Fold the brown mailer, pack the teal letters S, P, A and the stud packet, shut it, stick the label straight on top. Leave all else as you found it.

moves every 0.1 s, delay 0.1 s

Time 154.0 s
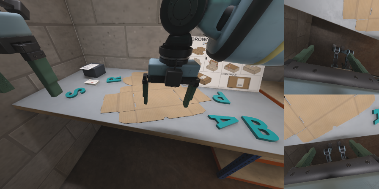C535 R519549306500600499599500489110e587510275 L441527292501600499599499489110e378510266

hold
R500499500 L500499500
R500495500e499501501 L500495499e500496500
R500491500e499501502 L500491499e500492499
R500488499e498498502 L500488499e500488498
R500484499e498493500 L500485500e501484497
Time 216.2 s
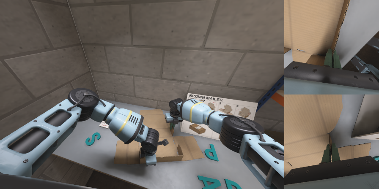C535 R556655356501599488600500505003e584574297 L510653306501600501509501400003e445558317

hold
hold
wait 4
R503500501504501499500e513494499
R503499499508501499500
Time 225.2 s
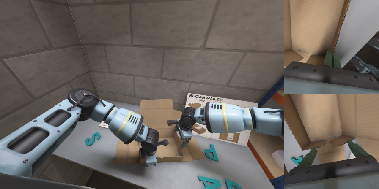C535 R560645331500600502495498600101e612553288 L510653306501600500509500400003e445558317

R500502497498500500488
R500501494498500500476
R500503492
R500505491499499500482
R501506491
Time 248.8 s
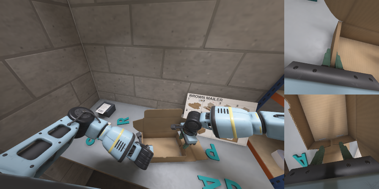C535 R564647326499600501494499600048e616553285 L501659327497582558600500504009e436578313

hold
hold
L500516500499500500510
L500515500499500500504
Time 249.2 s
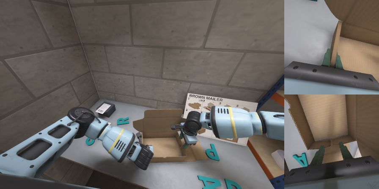C535 R564647326499600501494499600048e616553285 L501659327497582558600500504009e436578312

L500515500
L500512501
L499513501
L499515502
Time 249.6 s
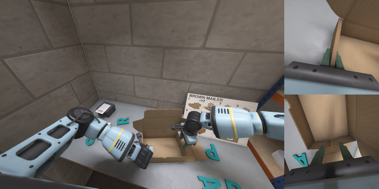C535 R564647325499600501494499600048e616553284 L501660326498584555600499504013e436578312

L499516502
L499517502
L498517502
L498517502
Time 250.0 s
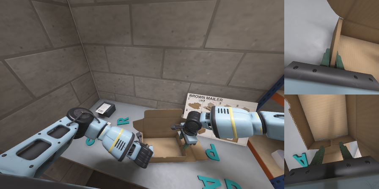C535 R564647326499600501494499600048e616553285 L501660326499584554600499504013e436578312

hold
hold
hold
R497506500 L499507502503500501487e505502500
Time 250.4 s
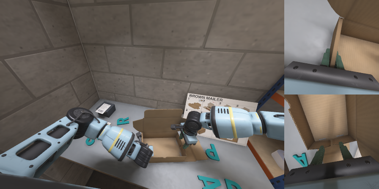C535 R564647326499600501494499600048e616553285 L501660326499585553600499504013e435578312

R493507500 L500499502501500500500e502497502
R489507499 L503497502502500499500
R488506499
R490498499499500500500
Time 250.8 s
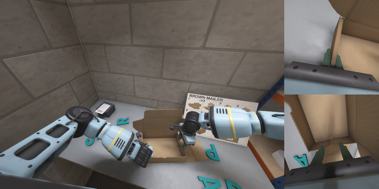C535 R561647325500600501494499600048e615553285 L500660325498586552600500504009e435577312

R494490499499501500500 L502499501
R499482499500503500500 L500500499
R504480498500506500506 L497502498
R510485499500511501500 L497502498
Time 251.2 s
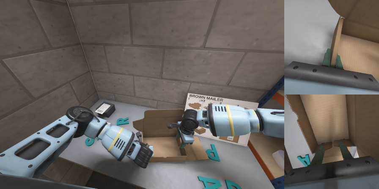C535 R559642324500600500496500600048e614551285 L501659325499584554600499504009e435577312

R515493499499516501506 L497502498
R517498500499519501500e510496491 L497502498
R517499500499519501504 L496502499
R516499499499519501500 L496501498
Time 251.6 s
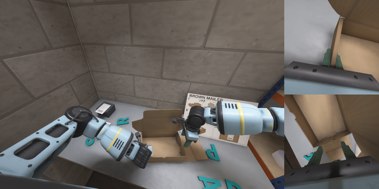C535 R564637324499600500518500598060e619548281 L500659325499584554600499504009e434577312

R516500498499519501505 L496502498
R516501499499519501500 L495502498
R515502499499519501505 L495501498
R514504500499519500500 L496501498
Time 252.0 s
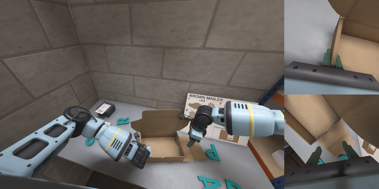C535 R571637324497600500546501589069e624548277 L498659325499584554600499504009e432577312

R513507501500519500505 L496501499
R512511502500519501500e503503497 L496501499
R511513502499519501505 L496501498
R510514502499519501500 L496501498
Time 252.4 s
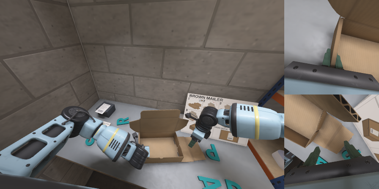C535 R577639324497600500570502572079e626549274 L496659324499584554600499504009e430577312

R510516502499519501504 L496500499
R509517502499518501500 L496501499
R507517502499518501505 L497501499
R504519501499519500500 L497501499
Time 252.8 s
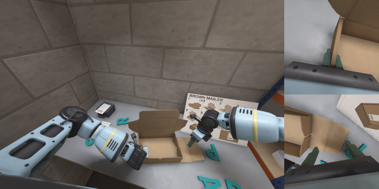C535 R582645326495600500587504549088e626553273 L494659324499584554600499504009e429577312

R502520501499519500505
R501520500499519501500e495509504 L499500499
R500520500499518501500 L499501499
R500516500499514501500 L499503499
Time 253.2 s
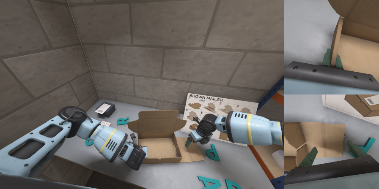C535 R583654326495600500597505522098e625557275 L493659323499584554600499504009e428576312

R500512499499509501500 L500505499e503501501
R499506500500505500500 L501504500
R500504500500503500503
R500501500
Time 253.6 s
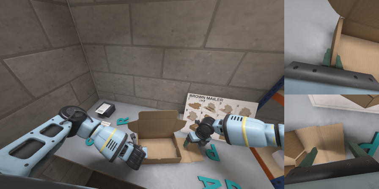C535 R583659326494600500600506506098e624560275 L493660323499585552600499504009e429576312

L500503500
hold
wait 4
R500500499
R500499499
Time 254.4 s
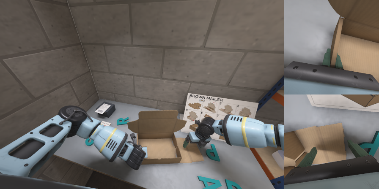C535 R583659326494600500600506505101e624560275 L493660323499585552600499504009e428576312

hold
R500500500
hold
R500502500
R500507499500501500500
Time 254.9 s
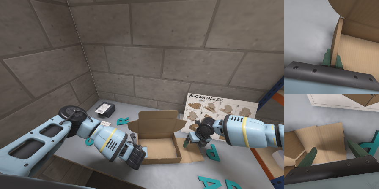C535 R583659326494600500600506505101e624560275 L493660323499585552600499504009e428576312

R500512497
R500514498
R498512500
R496507500
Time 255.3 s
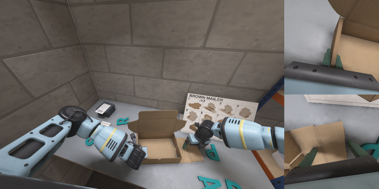C535 R583663325494600500600506504101e623562275 L493660323499585552600499504009e428576312

R494506500
R492505499500500502500
R491504499
R490502499
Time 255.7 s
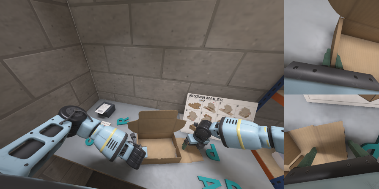C535 R582664325497600500600503504102e622563277 L493660323498586552600500504009e428576312

R491501499
R493499499
R496496500500500505500
R497492500500500507500
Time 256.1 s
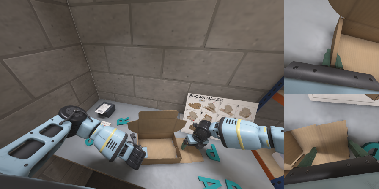C535 R581663324496600500600504504101e622563277 L493660323499586552600499504009e428576312

R497488500500500510500e509495491
R496484500500500513500
R496482500499500514500
R494481499499500516500
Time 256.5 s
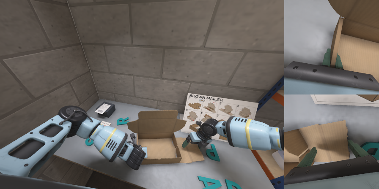C535 R581658325481598500598519504102e626561273 L493660323499585552600499504009e428576312

R492481499499500517500
R490480499499500517500
R487481500499500517500
R484486500500500513500
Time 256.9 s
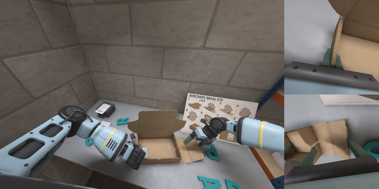C535 R578650325460591498591540503101e631562266 L493660323498586552600500504009e428576312

R481491499500500508500
R480492499
R482491499500499502500e497495505
R482486499500499501500
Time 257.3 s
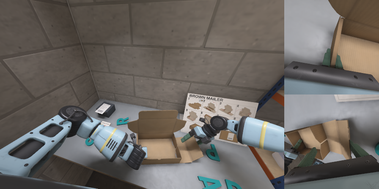C535 R571645324451587499587549503101e632563265 L493660323498586552600500504009e428576312

R481481499500500499489
R478481499500500499500
R478482499500500499487
R476485499500500498500
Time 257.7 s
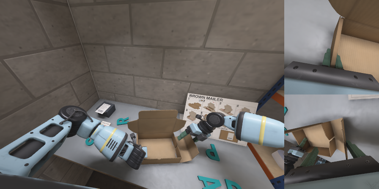C535 R564638324453588499588547503084e631558268 L493660323498585552600500504009e428576312

R474489499500500498490
R472493499499500500500e490495514
R471496499499500503492e490498513
R471501499500500504500
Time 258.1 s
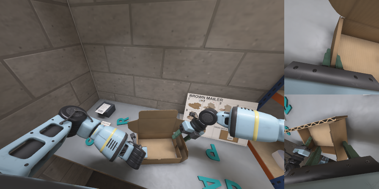C535 R552633324455589498589545503064e627555273 L493660323498586552600500504009e429576312

R476501499500500504492
R501489500500500501500
R528477501500500498494
R535479501501500497500
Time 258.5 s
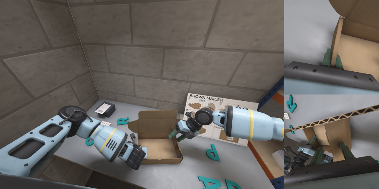C535 R549630323452588498588548503049e625555275 L493660323499586552600499504009e428576312

R531489501500499498495
R527493502500499498500e509493489
R527495502500500498495
R528499501500500497500
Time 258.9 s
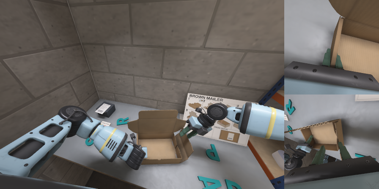C535 R562624324455590499589545504039e631551268 L493660323499586552600499503009e428576312

R529505501500500496494
R529508502500500496500
R529509502500500497496
R527510501500500497500
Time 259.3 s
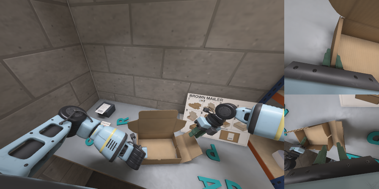C535 R574626324460592499592540504029e634551263 L493660323499585552600499503009e428576312

R526512501500500497496
R525514501500500497500e502501496
R523513501e501500497
R514507501e501501498
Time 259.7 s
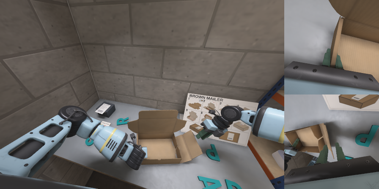C535 R585632325464593499593536504025e636553261 L493660323499585552600499503009e428576312

R505503500500500499500
hold
hold
R507518501
